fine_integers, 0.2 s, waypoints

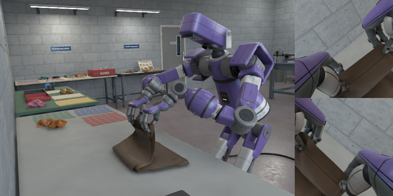R 577 -69 926, 24 5 -97, 95 17 24, 0, tips 16 46 121, 16 59 125, 4 58 125, -13 52 122. L 579 65 927, 23 -7 -97, -95 21 -24, 0, tips 16 -47 121, 25 -57 126, 4 -58 126, -12 -51 122. Base. Camera 1065 977 1257, -47 -87 -18, -88 48 -5
57653,-6924,92588,19073,22867,2901,0,1593,4565,12120,1614,5866,12533,408,5768,12529,-1253,5168,12199,57852,6516,92715,-18661,23302,-3002,0,1552,-4691,12093,2500,-5713,12576,369,-5758,12553,-1221,-5092,12197,0,0,0

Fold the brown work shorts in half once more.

57409,-6924,92502,18871,22645,3208,0,1888,6949,10822,2017,3684,11619,472,4823,12046,-1253,5161,12200,57507,6517,92629,-18457,23076,-3301,0,1912,-7075,10782,1947,-3630,11606,455,-4669,12042,-1220,-5075,12194,-16,-1,0
